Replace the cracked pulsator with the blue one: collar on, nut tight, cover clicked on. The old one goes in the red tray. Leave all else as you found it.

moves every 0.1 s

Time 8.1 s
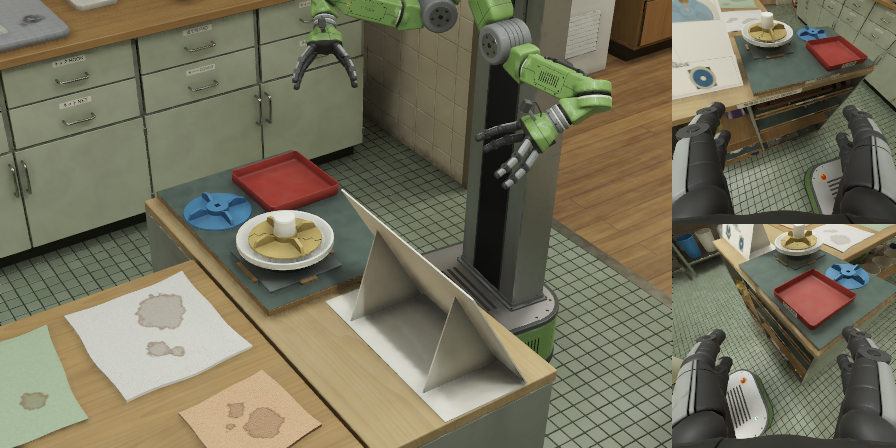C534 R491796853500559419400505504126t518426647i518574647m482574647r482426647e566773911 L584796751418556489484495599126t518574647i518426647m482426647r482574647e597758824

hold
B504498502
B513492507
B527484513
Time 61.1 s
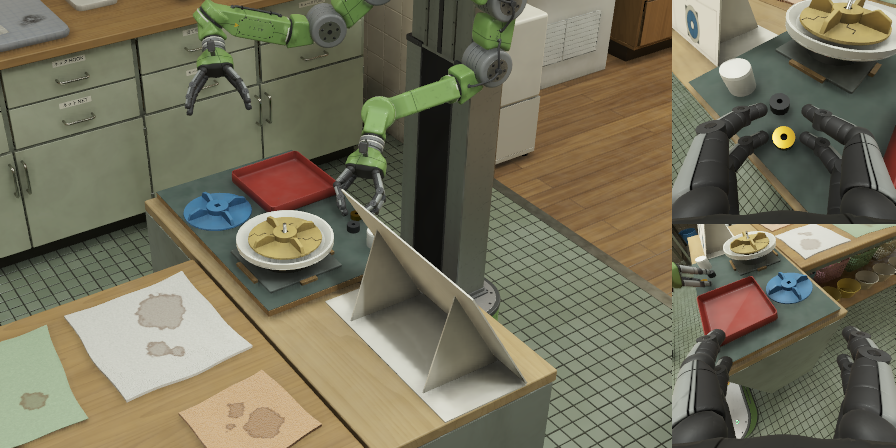C534 R424803835510559420401505491126t518426647i518574647m482574647r482426647e492779902 L508830755476557422404500528038t518527646i518473646m482473646r482528647e590778837

Lm500495501
L501499500m500496501
Re500499500 Le501505501
L501499500
Lm500501500
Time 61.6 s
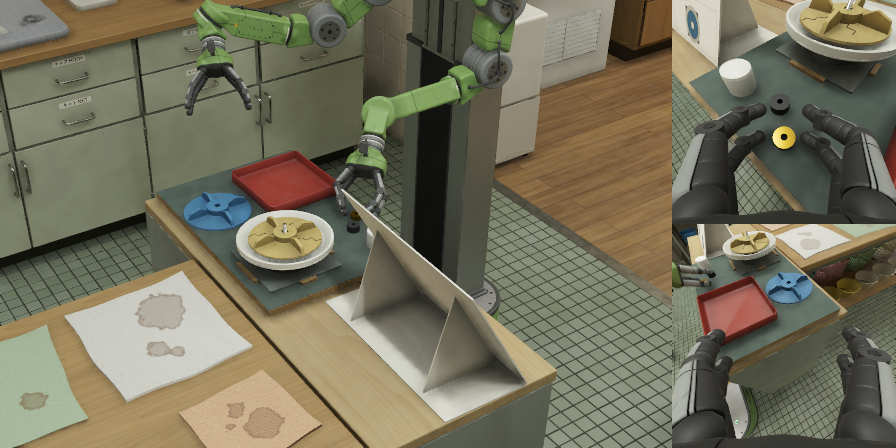C534 R424803835510559420401505491126t518426647i518574647m482574647r482426647e492779902 L508830755476557422404500529039t518528646i518472646m482469647r482528646e591779837

hold
Lm500502499
L500497500t500504500i500496500m500499499r500503500
L500485500t500509500i500491500m500493500r500509500
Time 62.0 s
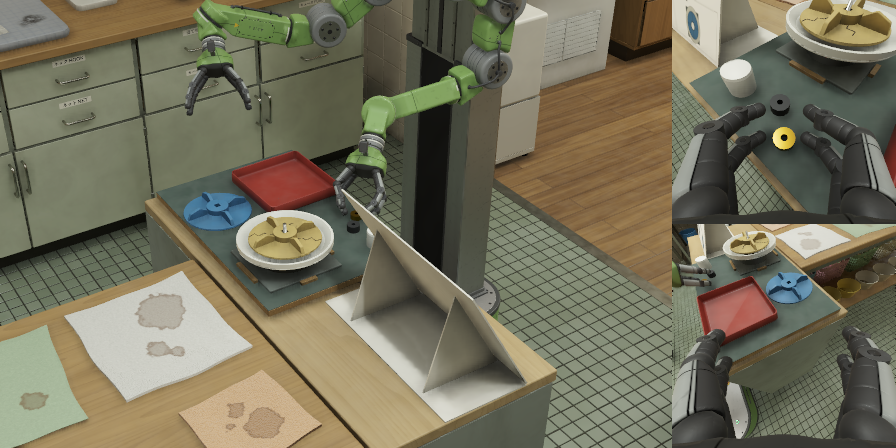C534 R424803835510559420401505491126t518426647i518574647m482574647r482426647e492779902 L508829755476557422404500528044t518530646i518470646m482470646r482530646e591779837

L498471498t500510500i500489500m500490500r500510500
L491458489500499500500t500507500i500492500
L481450478500498500500m500496500
L470451467500498501500
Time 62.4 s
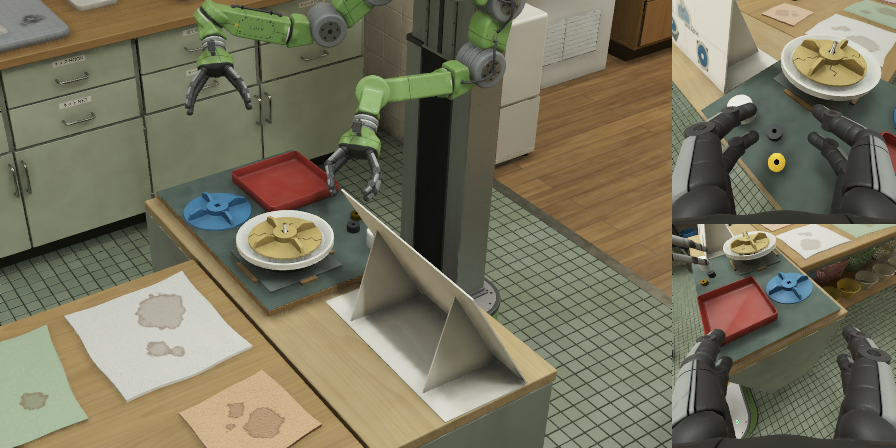C534 R424803835510559420401505491126t518426647i518574647m482574647r482426647e492779902 L503812749477557421404499527061t518538646i518461646m482461646r482538646e586778836

L464459461500498500500
L460467456499498500500
L457472453499498500500
L456479452500498500500
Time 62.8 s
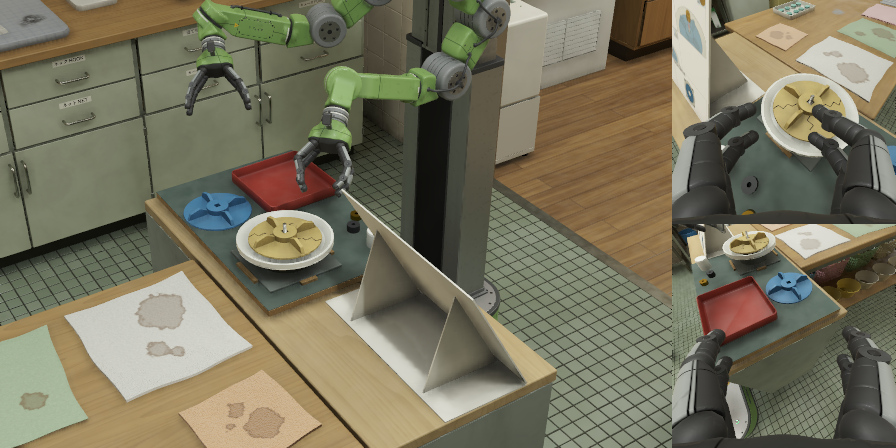C534 R424803835510559420401505491126t518426647i518574647m482574647r482426647e492779902 L486799730480557420403500524061t518539646i518461646m482461646r482538646e564780824

L456485452500498501500
L461497458
L468507465499499501500
L480516480
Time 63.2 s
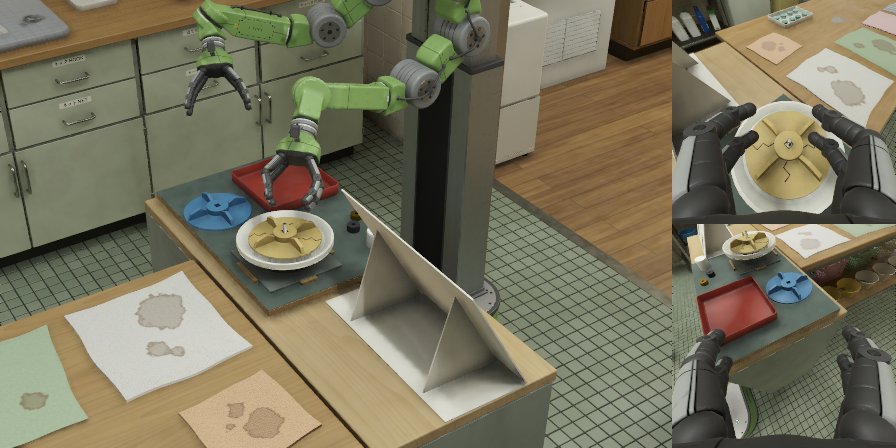C534 R424803835510559420401505491126t518426647i518574647m482574647r482426647e492779902 L470799713482556420402499522061t518539646i518461646m482461646r482538646e544778810

L492519492
L500515500
hold
hold
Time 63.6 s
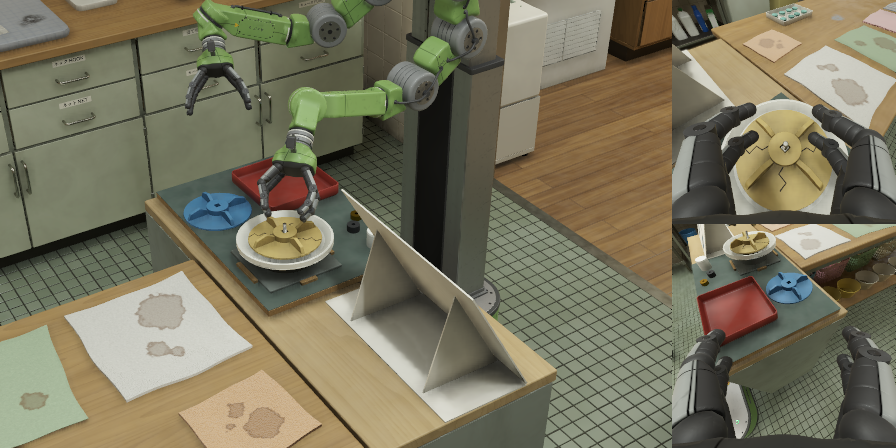C534 R424803835510559420401505491126t518426647i518574647m482574647r482426647e492779902 L469803712481556419402499522061t518539646i518461646m482461646r482538646e543779809

Le496516497
hold
hold
Re500494500 L499512501t500497500i500503500m500503500r500497500e500495500
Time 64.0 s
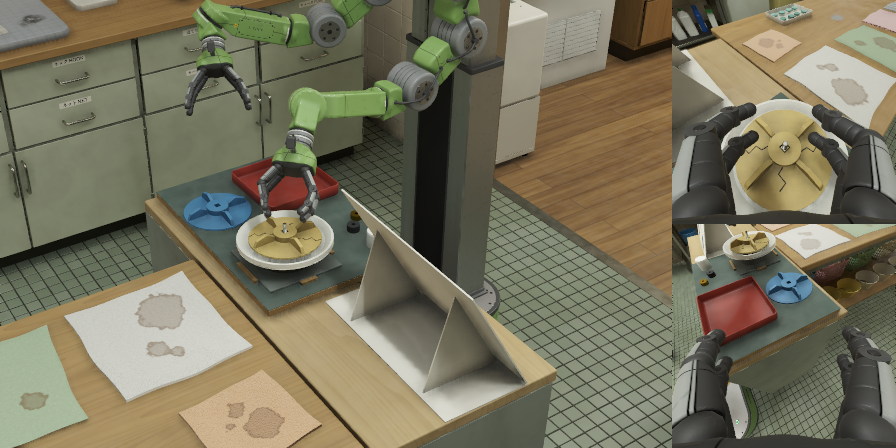C534 R424803835510559420401505491126t518426647i518574647m482574647r482426647e492779902 L469804712481556419402499522061t518538646i518461646m482461646r482538646e543779809

L498523502500500499500i500504500m500504500r500496500e499498501
L499527503t500493499i500510499m500510499r500490499
L500523502t500496500i500504500m500504500r500497500
L500513501t500492500i500507500m500507500r500493500
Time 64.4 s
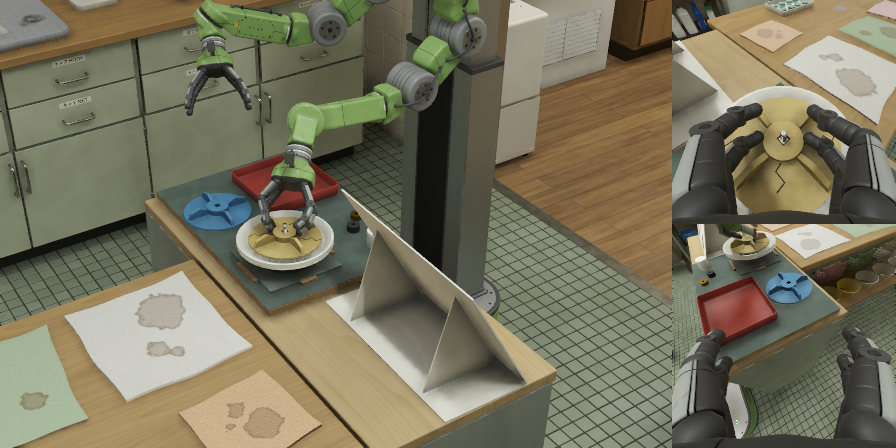C534 R424803835510559420401505491126t518426647i518574647m482574647r482426647e492778902 L469814713482556419402500522048t518532646i518468646m482467646r482533646e542779809

L501506501t500490501i500509501m500500501r500501501
Lt500499500i500504500m500506500r500495500
Lt500498499i500507498m500512498r500489498
Lt500495498i500511496m500518496r500482496
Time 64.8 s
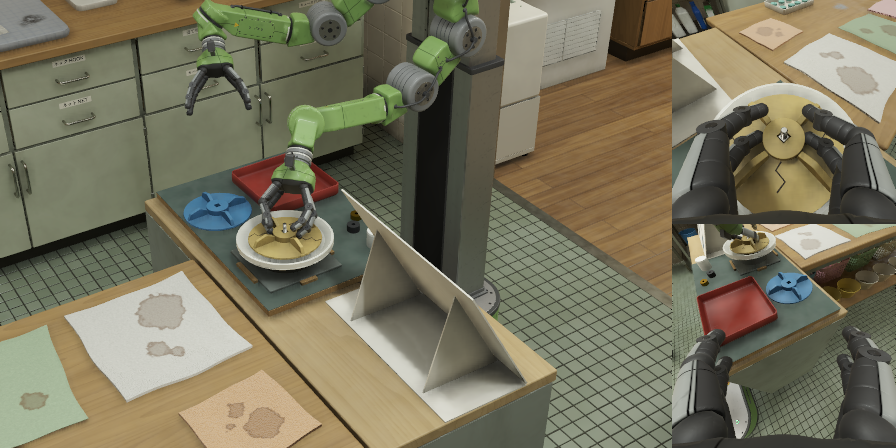C534 R424803835510559420401505491126t518426647i518574647m482574647r482426647e492778902 L469815713482556419402500522034t518527646i518476645m482468647r482532647e543779809

Lt500494497m500518495
hold
Lt500499500r500483496
Lm500517496
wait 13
L501497500
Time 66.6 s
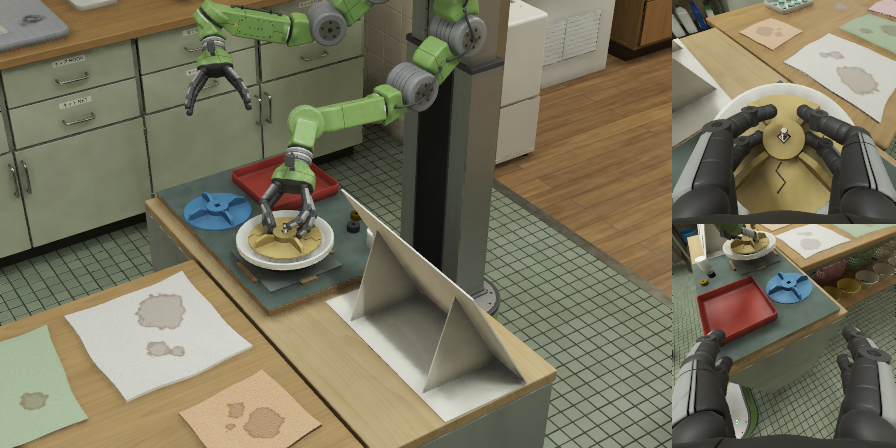C534 R424803835510559420401505491126t518426647i518574647m482574647r482426647e492778902 L469815713482556419402500522021t518521645i518485643m482469647r482532647e543779809

L501488500
L501477501
L501467502499501500500
L501465505500502500500
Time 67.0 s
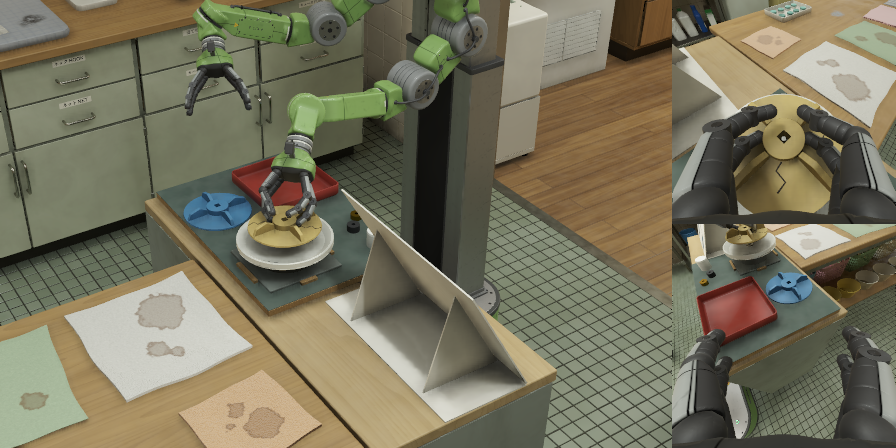C534 R424803835510559420401505491126t518426647i518574647m482574647r482426647e492778902 L469805713481556419403500523021t518521645i518485643m482469647r482532647e543778809

L500469519500506500500
L500478535500511500500
L500488552500517500500
L499493563500522501500
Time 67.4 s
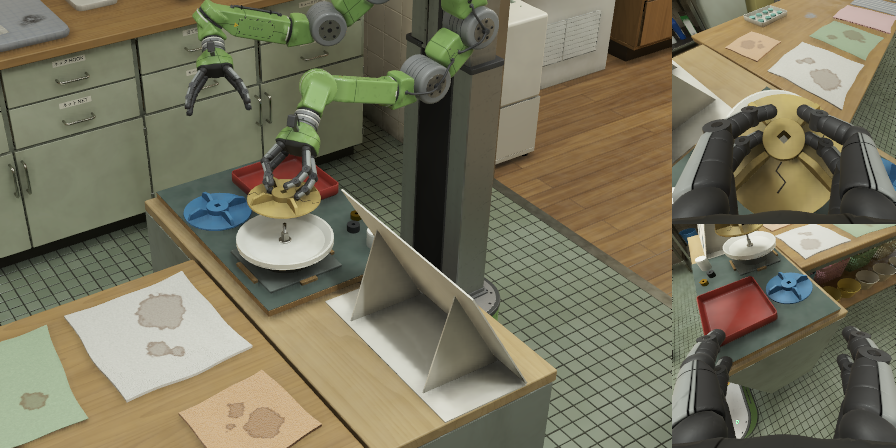C534 R424803835510559420401505491126t518426647i518574647m482574647r482426647e492778902 L468798726470556423407500537021t518521645i518485643m482469647r482532647e551777816

L499499569500525500500
L498503569500526500500
L498507568500527500500
L498511567500528500500
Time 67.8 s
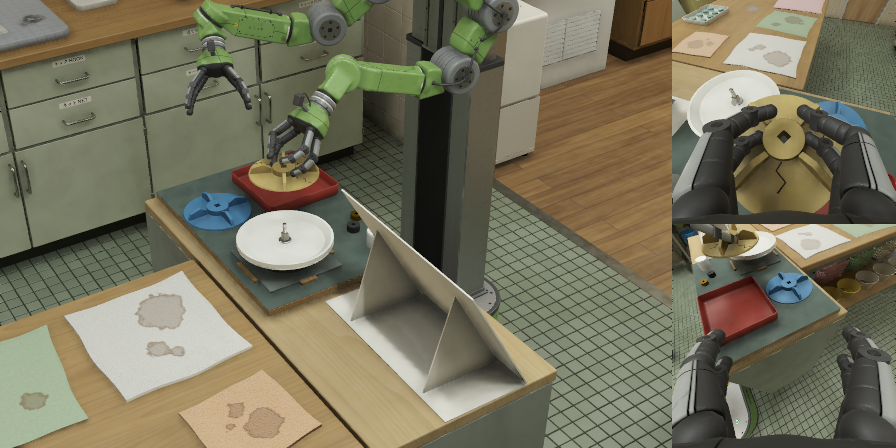C534 R424803835510559420401505491126t518426647i518574647m482574647r482426647e492778902 L466799758442556441429500570020t518521645i518485643m482469647r482532647e569777827

L498516567500528501500
L498519565501526501500
L499526560501524500500
L498531552500521500500
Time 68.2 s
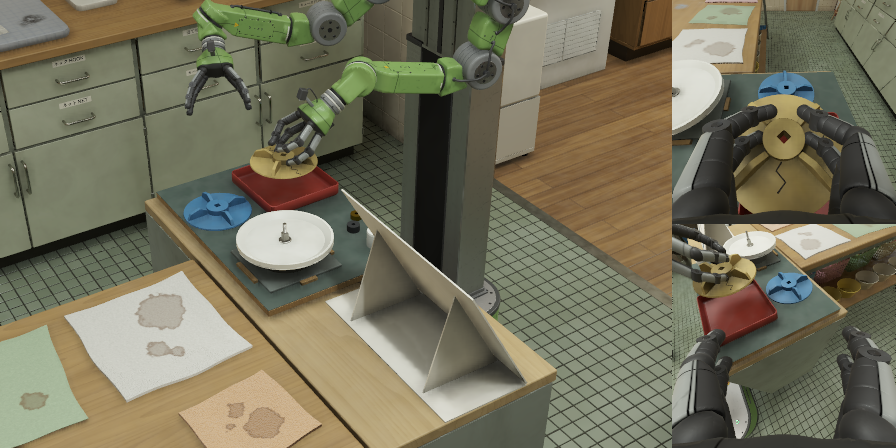C534 R424803835510559420401505491126t518426647i518574647m482574647r482426647e492778902 L465808783425556464457500590020t518521645i518485643m482469647r482532647e583776831

L499533534500515500500
L500529517501509501500
L501518506
hold
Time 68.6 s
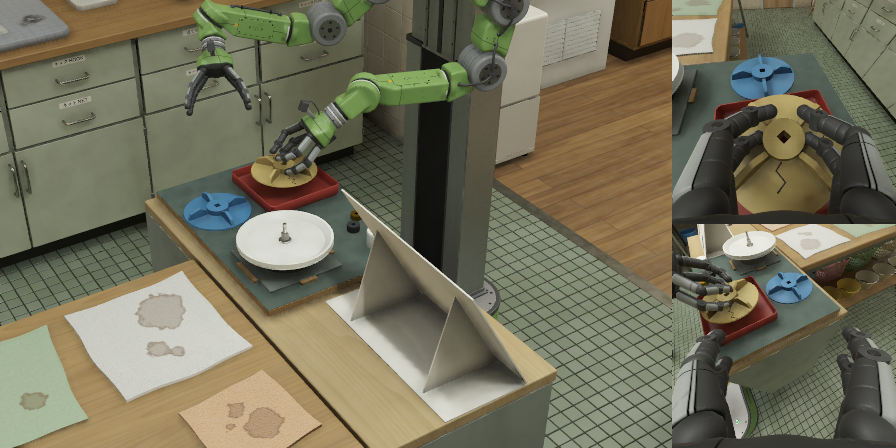C534 R424803835510559420401505491126t518426647i518574647m482574647r482426647e492778902 L464817790422556473467500594020t518521645i518485643m482469647r482532647e587777832

L501500501500501500500
hold
hold
hold
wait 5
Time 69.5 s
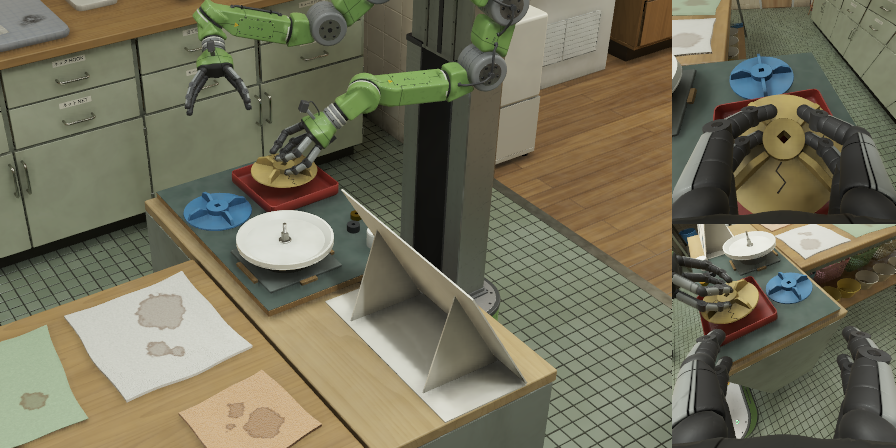C534 R424803835510559420401505491126t518426647i518574647m482574647r482426647e492778902 L464817790421556474468500595020t518521645i518485643m482469647r482532647e587778832

Re501493500 L501510500
L501522499
L502526499
L502521500m500516496
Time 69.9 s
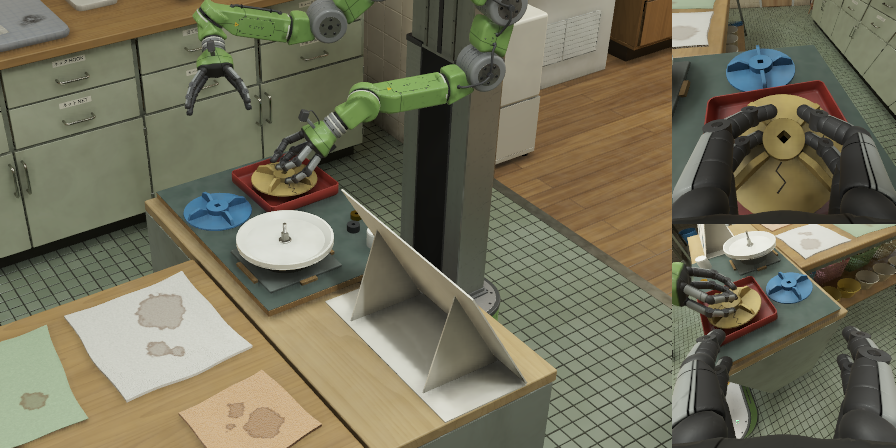C534 R424803835510559420401505491126t518426647i518574647m482574647r482426647e492776902 L465825790421556473468500595020t518521645i518485643m482469647r482532647e586778832

L501511500t500504500i500494501m500511497r500489497
Lt500512501i500484503m500500499r500499499
Lt500516502i500478504m500493500r500506500
L501499501t500513501i500482502m500492500r500507500
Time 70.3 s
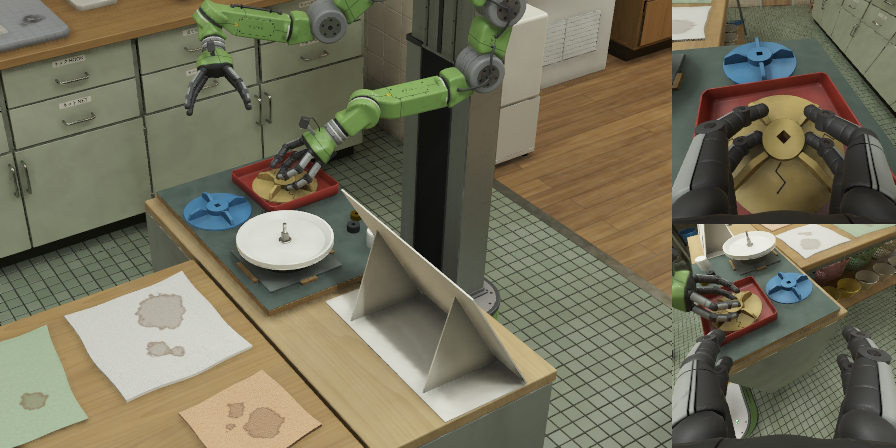C534 R424803835510559420401505491126t518426647i518574647m482574647r482426647e492776902 L465828790421556473468500595045t518532646i518471646m482466646r482533646e585779832

Lt500507501i500490501m500493500r500507500
Lm500497500r500503500
L501498500
L501488500
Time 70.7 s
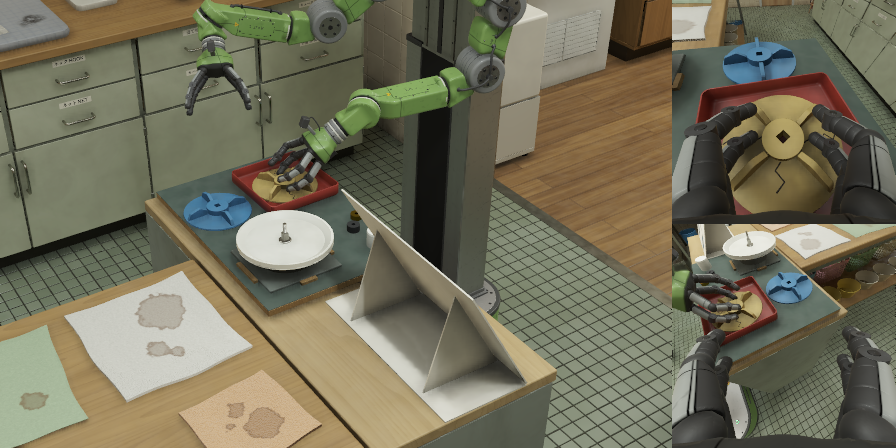C534 R424803835510559420401505491126t518426647i518574647m482574647r482426647e492776902 L465827790421556474468500595061t518539647i518462647m482461646r482539646e585779832

Re500499500 L499477499500501500500e500500501
L489467492500506500500
L477463483500511500500
L461466471500517500500
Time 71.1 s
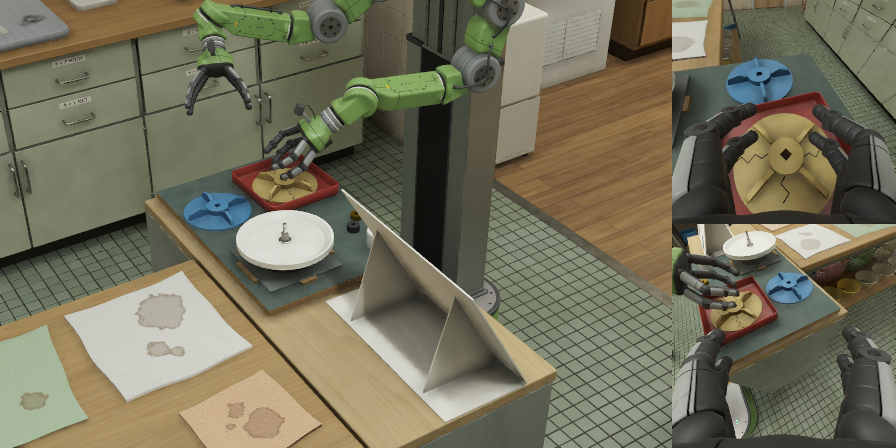C534 R424803835510559420401505491126t518426647i518574647m482574647r482426647e492776902 L460816787420556479475500597062t518539647i518462647m482461646r482539646e580779832

L450475463500521500500
L444484458500522500500
L444492458500522501500
L449503461500520500500
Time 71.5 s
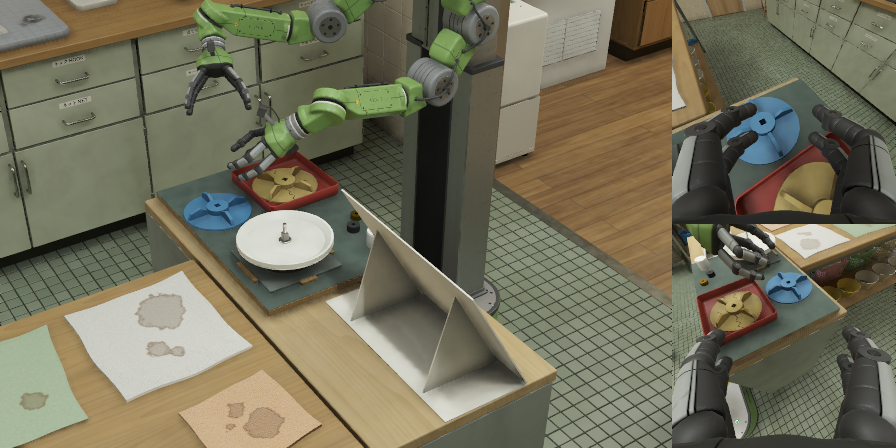C534 R424803835510559420401505491126t518426647i518574647m482574647r482426647e492776902 L438809772417555504505500600062t518539647i518461647m482461646r482539646e552781815

L458512467500516500500
L474519480500510500500
L490522493
L499516500500501500500
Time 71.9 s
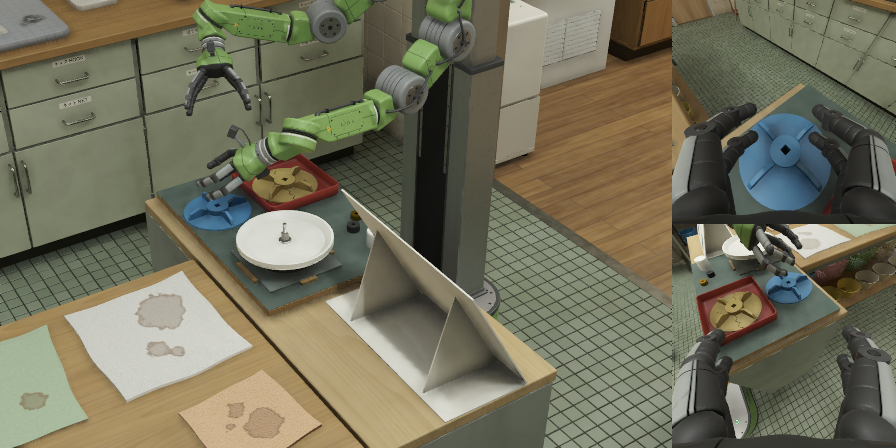C534 R424803834510559420401505491126t518426647i518574647m482574647r482426647e492776902 L425816762418555518521500598062t518539647i518461647m482461646r482539646e536777801

L502507502
L501501501
hold
Re499495500 L500502500t500497500i500503500m500503500r500497500e498495499
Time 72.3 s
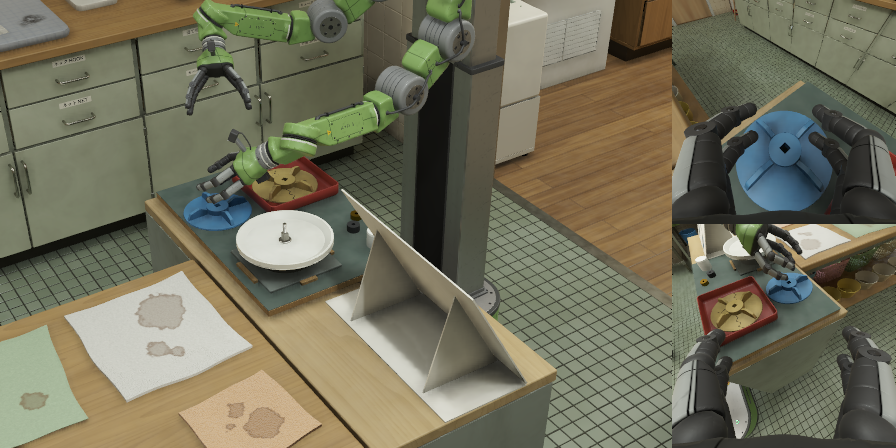C534 R424803835510559420401505491126t518426647i518574647m482574647r482426647e492776902 L426817763418555518522500598062t518539647i518461647m482461646r482539646e536778801

L502513501500501499500i500504500m500504500r500496500
L504523502500502499500t500493499i500510499m500510499r500490499
L504527502t500499500i500501500m500501500r500499500
L502521500t500495499i500507499m500507499r500493499
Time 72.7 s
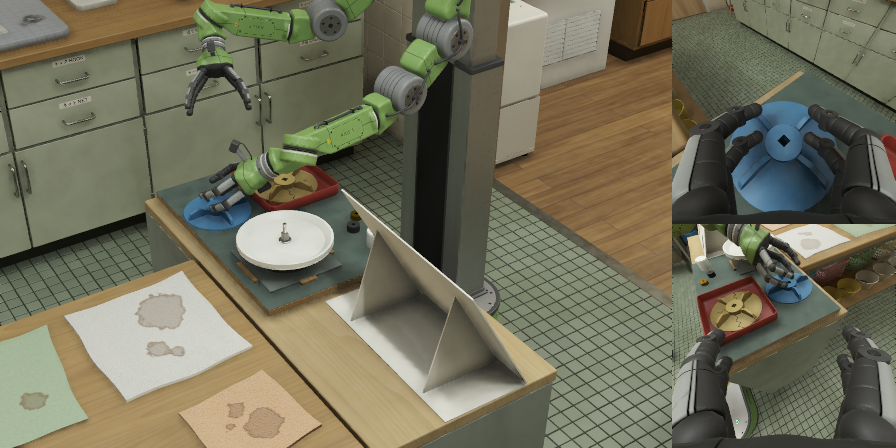C534 R424803835510559420401505491126t518426647i518574647m482574647r482426647e492775902 L426825763419556520524500597050t518534646i518468646m482467646r482532646e535778800

L501513500t500498501i500502501m500501501r500499501
L501506501t500493500i500508500m500507500r500501500
Lt500491500i500504500m500499500
Lt500495500i500505500m500499500
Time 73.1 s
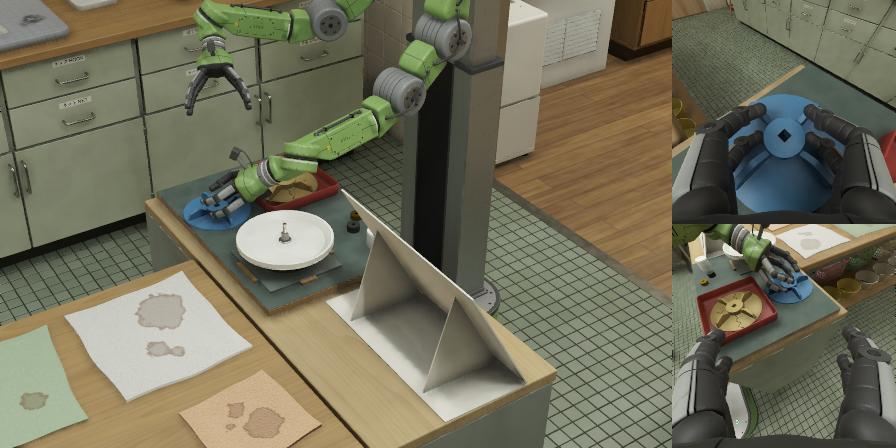C534 R424803835510559420401505491126t518426647i518574647m482574647r482426647e492775902 L426829763419556520523500597038t518527646i518473647m482468647r482534646e535778800

Lt500495500i500504500
Lt500498499i500505499m500507499r500494500
L501499500t500493498i500511497m500515497r500487498
Lt500490496i500516494m500521495r500481496
